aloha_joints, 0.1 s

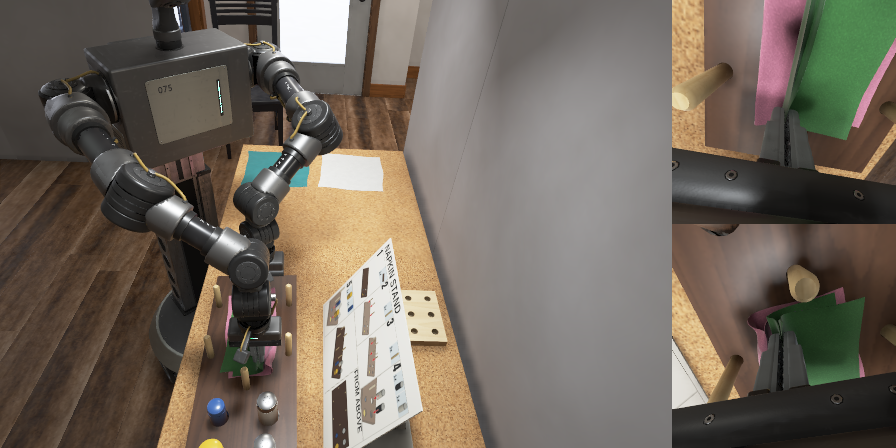R joints 89 4 -128 53 -57 21 2, 642 -157 64, 0 1 -100, -60 -80 0, 2. L joints 89 -10 -120 80 -61 5 144, 480 -35 64, 0 0 -100, -60 -80 0, 3. Torso joints 795. Base. Camera 1128 -414 934, -55 53 -65, 65 75 6
[1.559, -0.176, -2.090, 1.388, -1.059, 0.083, 2.515, 0.02, 1.546, 0.073, -2.230, 0.927, -0.996, 0.360, 0.041, 0.02, 0.795, 0.000, 0.000, 0.000]

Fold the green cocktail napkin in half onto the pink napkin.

[1.540, -0.164, -2.109, 1.364, -1.042, 0.078, 2.486, 0.00, 1.495, 0.031, -2.203, 0.810, -1.026, 0.362, -0.024, 0.00, 0.798, 0.000, 0.000, -0.001]
